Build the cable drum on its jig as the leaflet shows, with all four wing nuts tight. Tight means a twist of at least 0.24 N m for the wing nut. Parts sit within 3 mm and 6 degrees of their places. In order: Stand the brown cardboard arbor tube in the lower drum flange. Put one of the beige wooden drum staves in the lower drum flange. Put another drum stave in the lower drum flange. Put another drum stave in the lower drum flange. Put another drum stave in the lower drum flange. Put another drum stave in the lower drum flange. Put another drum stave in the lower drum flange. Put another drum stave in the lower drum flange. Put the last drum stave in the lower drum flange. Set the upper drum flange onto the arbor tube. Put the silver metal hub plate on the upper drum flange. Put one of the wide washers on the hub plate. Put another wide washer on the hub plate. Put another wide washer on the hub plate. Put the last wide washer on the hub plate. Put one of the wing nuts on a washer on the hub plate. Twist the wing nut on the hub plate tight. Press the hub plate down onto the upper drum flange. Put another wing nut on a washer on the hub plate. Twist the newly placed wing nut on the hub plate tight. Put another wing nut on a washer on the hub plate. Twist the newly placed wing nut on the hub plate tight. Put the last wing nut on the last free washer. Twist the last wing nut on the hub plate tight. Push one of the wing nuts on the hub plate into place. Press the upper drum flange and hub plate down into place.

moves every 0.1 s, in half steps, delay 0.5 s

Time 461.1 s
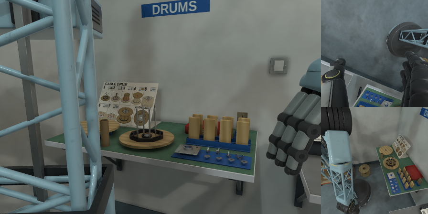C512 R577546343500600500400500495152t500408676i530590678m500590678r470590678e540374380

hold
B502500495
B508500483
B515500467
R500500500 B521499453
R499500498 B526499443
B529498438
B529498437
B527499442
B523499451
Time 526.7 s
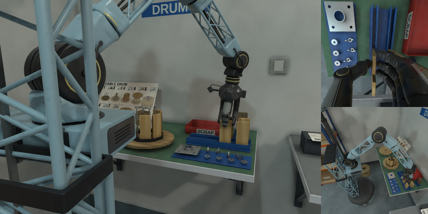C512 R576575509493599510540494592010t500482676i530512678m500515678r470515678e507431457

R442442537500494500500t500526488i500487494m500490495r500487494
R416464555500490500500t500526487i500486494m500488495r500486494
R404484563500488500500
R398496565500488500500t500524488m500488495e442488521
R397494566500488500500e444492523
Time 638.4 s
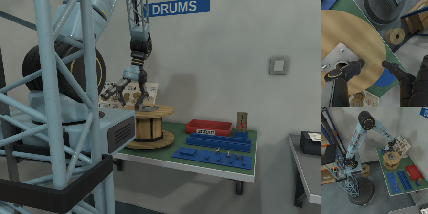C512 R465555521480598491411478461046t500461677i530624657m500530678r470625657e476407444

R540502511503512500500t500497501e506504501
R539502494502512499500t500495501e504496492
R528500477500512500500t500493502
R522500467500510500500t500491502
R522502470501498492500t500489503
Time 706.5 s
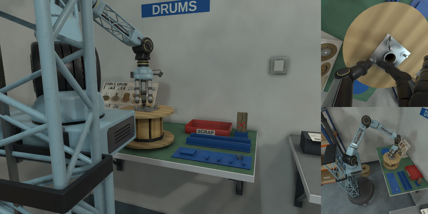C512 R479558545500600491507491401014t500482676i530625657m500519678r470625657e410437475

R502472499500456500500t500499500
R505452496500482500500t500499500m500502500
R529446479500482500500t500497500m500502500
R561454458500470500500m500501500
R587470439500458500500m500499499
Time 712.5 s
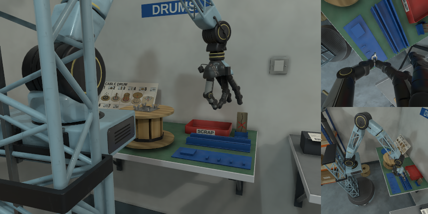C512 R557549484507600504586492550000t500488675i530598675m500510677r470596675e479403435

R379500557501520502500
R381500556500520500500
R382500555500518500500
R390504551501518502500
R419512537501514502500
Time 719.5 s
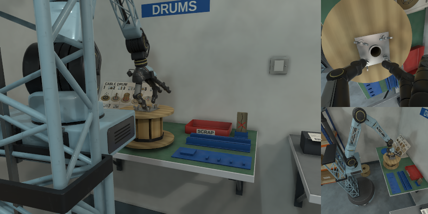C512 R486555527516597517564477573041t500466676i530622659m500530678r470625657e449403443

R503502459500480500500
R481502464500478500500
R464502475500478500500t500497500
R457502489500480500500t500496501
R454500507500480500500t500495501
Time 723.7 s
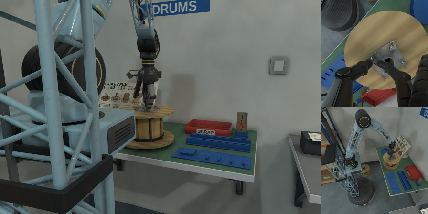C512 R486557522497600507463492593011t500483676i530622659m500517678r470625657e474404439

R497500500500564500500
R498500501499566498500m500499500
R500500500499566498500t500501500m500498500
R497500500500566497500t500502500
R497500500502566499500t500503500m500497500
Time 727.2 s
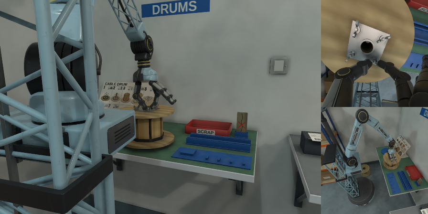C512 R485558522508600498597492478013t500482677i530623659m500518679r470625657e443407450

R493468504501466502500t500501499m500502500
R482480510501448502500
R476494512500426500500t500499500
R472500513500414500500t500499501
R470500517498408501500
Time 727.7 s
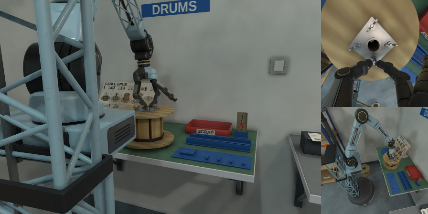C512 R486556522508600502597492522009t500484676i530623659m500516678r470625657e448405447

R471500516498408501500
R471500516501410502500
R471500516501410502500
R473500514500416503500
R480512511500440503500
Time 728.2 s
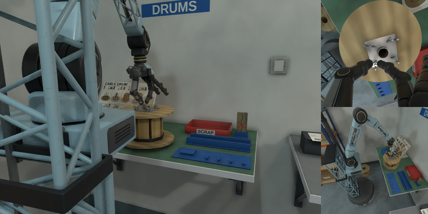C512 R480552525506600506566492575010t500483676i530623659m500517678r470625657e453402442

R489520506501466502500
R496516501500486500500
hold
hold
hold
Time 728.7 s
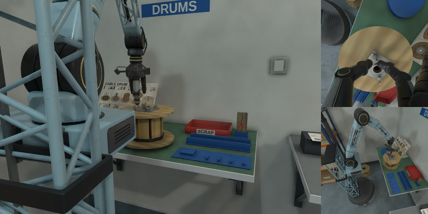C512 R472552529500600508495492600011t500483676i530623659m500517678r470625657e462403442

R500506500
R501512502
R501512502
R500510500500504500500
R499506498500526500500
R500502500500548500500
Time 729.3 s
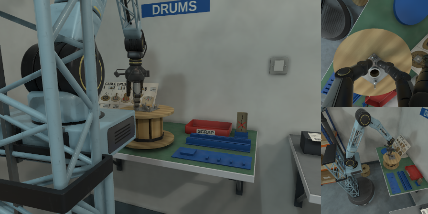C512 R471555530498600508479492598011t500483676i530623659m500517678r470625657e464404444

R498500501500544500500
R499500498500532500500
R500500500502526499500
R498500501502524499500m500499501
R498500501500522500500t500501499m500497501
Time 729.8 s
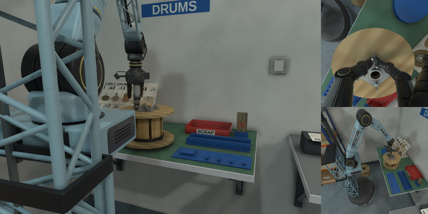C512 R471558530499600508488492599011t500483676i530623659m500517678r470625657e463405446

R498500501500522500500t500502499m500496501
R498500501500524500500t500504498m500495500
R499500498500526500500t500506497m500494498
R497502500500526500500t500508497m500492496
R498502501500526500500
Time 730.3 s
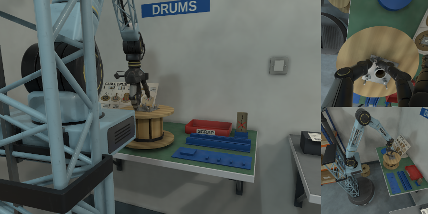C512 R471558530501600508518492598012t500483676i530623659m500518678r470625657e458405446

R500500500500528500500
R502500499500530500500t500503499m500495498
R502500496497532500500t500503500m500490497
R503500495497530500500t500504500m500485495
R506500495500522500500t500505499m500485495
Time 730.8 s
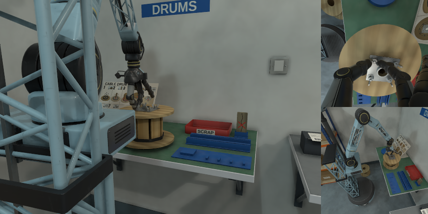C512 R471558530503600508539492591015t500481676i530623659m500520680r470625657e454405446

R509502492500514500500t500508498
Rt500512496
hold
R511502494499506498500
R507502497499488498500
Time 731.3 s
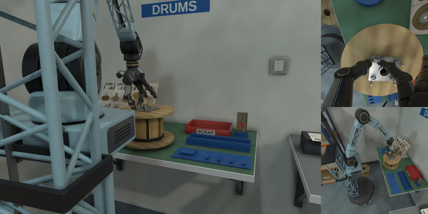C512 R470558531505600507557492582020t500481677i530623659m500524680r470625657e451406448

R504502502500468500500
R505500503500450500500t500502499
R505500503500438500500t500503498
R503494503500446500500t500502498
R503486500500462500500t500502497m500490496
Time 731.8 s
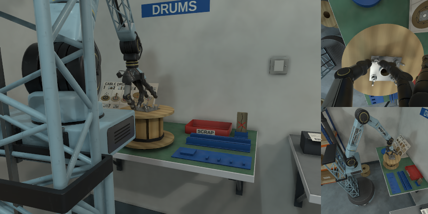C512 R470558531504600507558492581020t500481677i530623659m500524680r470625657e451406448

R510474500
R524468501500504500500t500500499
R551478505498522501500t500498501
R576492511498534501500t500498502
R585500513500538500500
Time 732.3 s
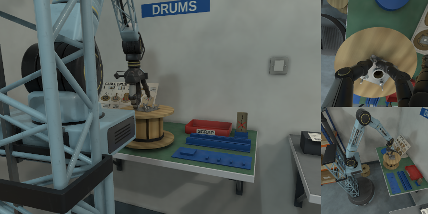C512 R471558532501600508516492598007t500484676i530623659m500514677r470625657e458406447

R581502511502538499500
R556512506502528499500
R535520505500516500500
R515516503
hold
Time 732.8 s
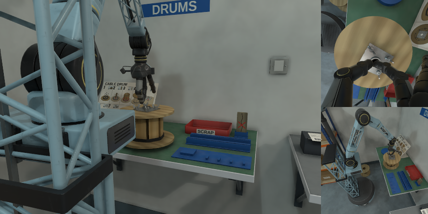C512 R481552533502600507522492597000t500484675i530623659m500507674r470625657e461405445

R499498498
hold
Rm500510504
hold
hold
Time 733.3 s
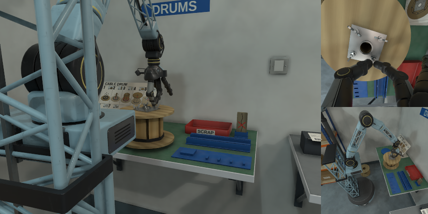C512 R494556535503600507543493590000t500483676i530623659m500507674r470625657e465408450

hold
hold
hold
hold
hold
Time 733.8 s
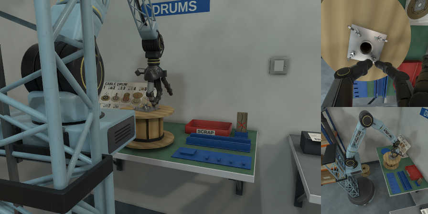C512 R494555535503600507542492590007t500483676i530623659m500513677r470625657e465408449

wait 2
R502506499
R502512499
R502512499
R500508500500504500500
R499504498500524500500
R500502500500544500500
R498500501502542499500
R498500501502528499500
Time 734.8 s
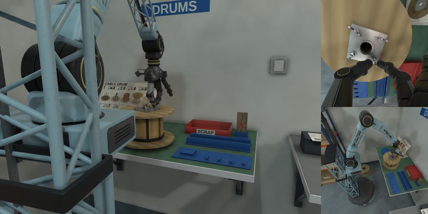C512 R494557534503600507542492590010t500483676i530623659m500516678r470625657e465409450

R500500500500522500500
R500500500500520500500t500501501
R498500501499520498500t500502501m500499501
R500500500499522498500t500503500
R501502502500522500500t500504499m500497500
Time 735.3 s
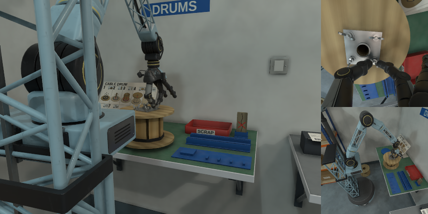C512 R494558534504600506561492579010t500483676i530623659m500516678r470625657e462409452

R501502502500520500500t500505498m500495498
R501502502500512500500t500506497m500493497
R501502502500506500500
hold
hold
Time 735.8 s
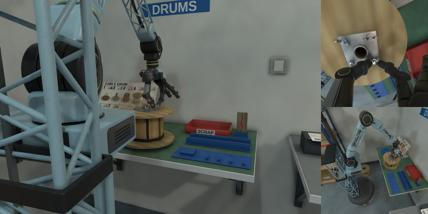C512 R494558534506600505577492563013t500482677i530623659m500518679r470625657e458410453

R500496500500480500500t500501500m500499500
R500488500500460500500
R501478502500464500500t500499500m500501500
R500474500500474500500
R501480504498486501500t500496500m500503500
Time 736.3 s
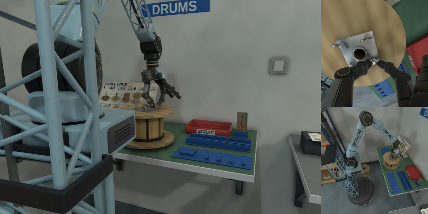C512 R494558534506600505583492556013t500482676i530623659m500518679r470625657e457410454

R502486509t500494500i500501499m500505500
R500490510497502503500t500491500i500502499m500508500
R500490510t500490499m500510499
R503494513498500504500t500489499i500501499m500511499
R505498516498500504500t500488500m500511500
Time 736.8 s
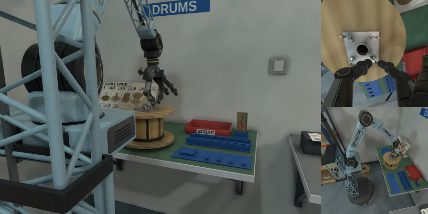C512 R494554534506600506566492575013t500482676i530623659m500518679r470625657e460408450

R504502517495502504500t500488500m500511500
R501502520495502504500t500488500m500511500
R501504520495500504500t500488500m500511500
R504502520495500504500t500488500m500511500
R502502519495500504500t500487500m500512500
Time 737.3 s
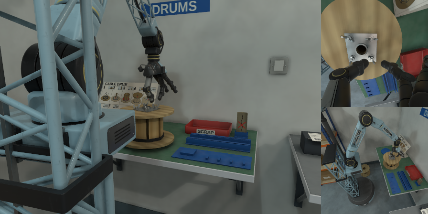C512 R495551537503600504565495576036t500471676i530624657m500529678r470625657e461409451

R502504519495502504500t500487500m500512500
R504504517t500487500m500512500
R505506516498500504500t500488500m500511500
R503506513498500504500t500488500m500511500
R503510510t500488500m500511500
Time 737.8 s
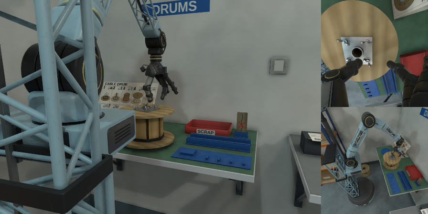C512 R496551542500600500566500575069t500453676i530624657m500546678r470625657e463413456

R501512507498500501500t500486500m500511500
R499514506498500501500t500489500m500511500
R501520504t500491499
R500528503e497514515
R500530500
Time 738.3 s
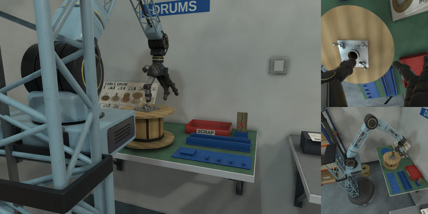C512 R496553547497600497566505575105t500435676i530624657m500564678r470625657e466417461

R500528500t500498500
R502524499
R502520499
R500512500
hold
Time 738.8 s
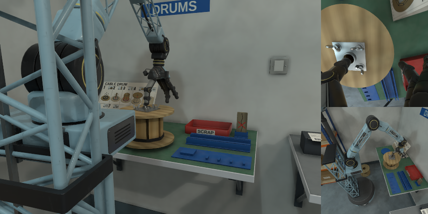C512 R496558548496600495566506575134t500421676i530624657m500578679r470625657e466420465

hold
hold
Rt500505500m500498499
Rt500508500m500495499
Rt500511500m500492500
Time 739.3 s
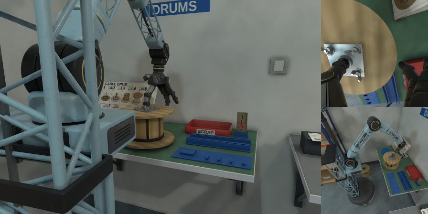C512 R496564548496600495566506575136t500419676i530624657m500578679r470625657e467423468

Rt500509500m500490500
R500500500t500496500m500489500
Rt500497501m500498501
Rt500507502i500496504m500487502r500496504
Rt500519503i500493506m500473501r500493506
Rt500524502i500493506m500466499r500493506
Rt500522502i500492506r500492506
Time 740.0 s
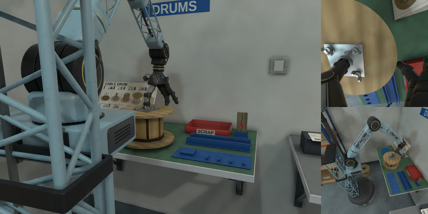C512 R496564548496600496566506575120t500426676i530624657m500570678r470625657e467423467

Rt500525501i500492506m500463497r500492506
Ri500492506r500492506
Ri500492505r500492505
Ri500492505r500492505
Ri500493504r500492505
